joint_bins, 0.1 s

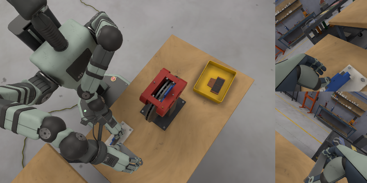R joints 160 20 26 88 22 -36 -6, 569 -159 360, 0 30 -95, 100 1 1, 70, tips 12 0 105, 17 82 106, 3 83 106, -10 80 102. L joints 132 -16 67 103 55 7 36, 423 -154 123, 0 -25 -97, -100 0 0, 16, tips 12 -25 105, 18 -53 105, 3 -53 105, -11 -54 102. Torso joints 601. Base. Camera 671 -116 1010, -31 21 -93, 77 62 -12

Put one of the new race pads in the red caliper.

128 128 128 128 128 128 128 175 128 128 128 128 128 128 128 128 128 128 128 128 123 126 126 127 128 133 128 49 128 128 128 128 128 128 128 128 128 128 128 128 128 128 128 128
